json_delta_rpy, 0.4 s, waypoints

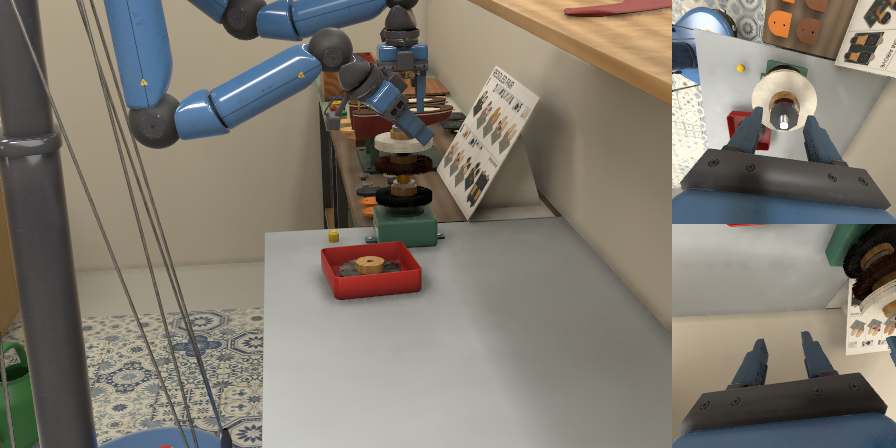R 551 -297 276, 71 3 -71, -3 100 0, 48. L 598 -86 278, 0 0 -100, 98 -20 0, 58. Base. Camera -56 -1913 682, 25 91 -32, 96 -28 -4

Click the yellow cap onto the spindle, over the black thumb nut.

{"right": {"position": {"x": 0.6, "y": 0.3, "z": 0.1}, "rotation": {"roll": -0.1, "pitch": -0.1, "yaw": 0.3}}, "left": {"position": {"x": -28.8, "y": 8.4, "z": 30.0}, "rotation": {"roll": -0.1, "pitch": -0.1, "yaw": 6.3}}, "base": {"forward": 0.1, "left": -0.5, "turn_left": 0.0}}
